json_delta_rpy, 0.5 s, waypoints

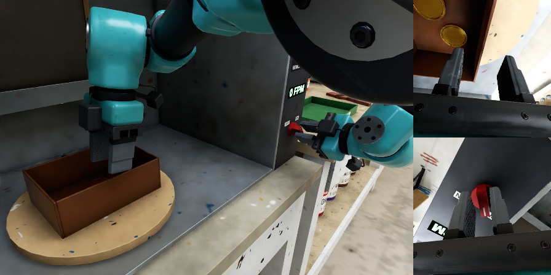R 635 -257 90, 97 -14 -20, -5 70 -71, 22. L 764 187 127, -1 17 -99, -100 -6 0, 46. Camera 369 362 346, 64 -65 -40, -71 -71 2

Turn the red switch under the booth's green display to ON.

{"right": {"position": {"x": 8.4, "y": -0.9, "z": -2.2}, "rotation": {"roll": 0.2, "pitch": 0.0, "yaw": 0.0}, "grip": 0.00}, "left": {"position": {"x": 0.1, "y": 0.0, "z": -0.1}, "rotation": {"roll": 0.0, "pitch": -0.1, "yaw": -0.3}}}
